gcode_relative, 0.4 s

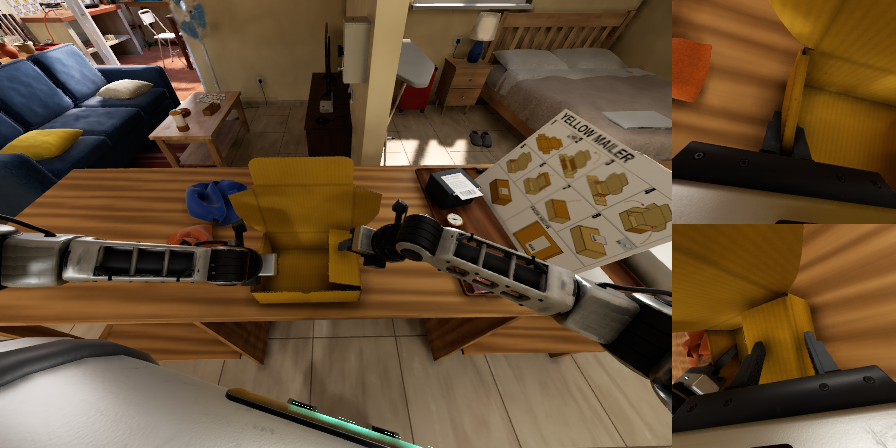R 418 49 893, 31 51 -80, 23 -86 -46, 54. L 361 273 825, 49 14 -86, 26 -97 -1, 9. Base. Head 14 50. Camera 114 18 1348, 63 16 -76, 24 -97 0

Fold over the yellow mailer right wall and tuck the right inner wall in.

T1 G91 G1 X-1.0 Y5.3 Z-0.7 A-5.2 B-1.8 C0.2 S54.1
T2 G91 G1 X0.0 Y0.0 Z0.0 A0.0 B0.0 C0.0 S0.0
